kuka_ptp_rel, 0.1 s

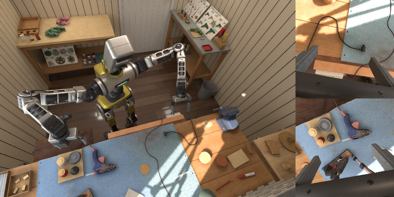R joints 20 117 5 103 -58 104 -136, 305 -433 1252, 8 1 -100, 49 87 5, 110. L joints 135 60 -133 115 94 -49 27, 489 236 1110, 49 -23 -84, -42 -91 0, 110. Torso joints 471. Base. Camera 680 -348 2030, -38 42 -83, 65 76 9

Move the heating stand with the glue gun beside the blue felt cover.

R: PTP_REL {A1 4.18, A2 -1.79, A3 -4.81, A4 0.35, A5 -1.66, A6 -0.26, A7 2.23}
L: PTP_REL {A1 -0.04, A2 0.03, A3 -0.05, A4 0.08, A5 -0.13, A6 0.07, A7 0.08}
